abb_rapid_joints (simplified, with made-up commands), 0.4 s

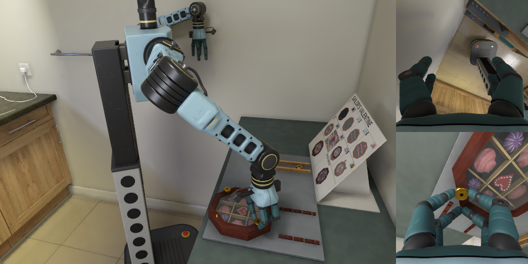R joints 62 102 -106 107 -98 42 94, 279 -512 64, 8 0 -100, -6 100 0, 19, tips 18 -18 130, 19 17 130, -19 6 127, -19 -7 127. L joints 83 94 -60 129 -75 107 -53, 322 358 376, 0 0 -100, 0 -100 0, 106, tips 19 61 131, 19 -61 131, -19 -61 131, -19 61 131. Torso joints 839. Base. Camera -32 -1072 662, 20 87 -44, 97 -24 -4
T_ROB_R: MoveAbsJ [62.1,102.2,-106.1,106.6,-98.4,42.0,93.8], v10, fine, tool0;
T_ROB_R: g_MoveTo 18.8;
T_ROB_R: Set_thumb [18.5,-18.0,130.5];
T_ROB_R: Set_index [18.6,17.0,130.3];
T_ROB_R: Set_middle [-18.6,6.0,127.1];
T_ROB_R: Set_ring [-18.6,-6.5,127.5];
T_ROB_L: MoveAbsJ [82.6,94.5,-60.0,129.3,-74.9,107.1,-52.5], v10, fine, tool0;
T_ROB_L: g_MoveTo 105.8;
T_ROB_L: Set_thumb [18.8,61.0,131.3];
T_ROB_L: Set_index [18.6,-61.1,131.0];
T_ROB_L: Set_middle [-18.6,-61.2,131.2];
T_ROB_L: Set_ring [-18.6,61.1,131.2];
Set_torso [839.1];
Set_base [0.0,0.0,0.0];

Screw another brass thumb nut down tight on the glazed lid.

T_ROB_R: MoveAbsJ [64.0,102.0,-107.6,106.8,-104.3,45.2,156.1], v40, fine, tool0;
T_ROB_R: g_MoveTo 3.9;
T_ROB_R: Set_thumb [18.6,-8.6,127.5];
T_ROB_R: Set_index [18.6,1.8,124.4];
T_ROB_R: Set_middle [-18.6,1.1,124.6];
T_ROB_R: Set_ring [-18.6,-2.0,125.6];
T_ROB_L: g_MoveTo 106.0;
T_ROB_L: Set_thumb [18.9,60.8,131.3];
T_ROB_L: Set_index [18.6,-61.2,130.9];
T_ROB_L: Set_middle [-18.6,-61.4,131.2];
T_ROB_L: Set_ring [-18.6,60.7,131.1];
Set_base [-0.1,-0.1,0.0];
